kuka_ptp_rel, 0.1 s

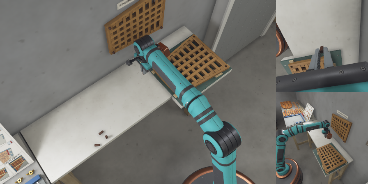R joints 11 18 75 0 87 86, 825 -143 123, 0 1 -100, 99 -12 0, 11. Camera 268 433 1419, 33 -32 -89, -70 -71 -1

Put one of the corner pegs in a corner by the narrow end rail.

PTP_REL {A1 1.46, A2 0.44, A3 -0.39, A4 0.01, A5 -0.05, A6 -1.46}
GRIP(0.4)
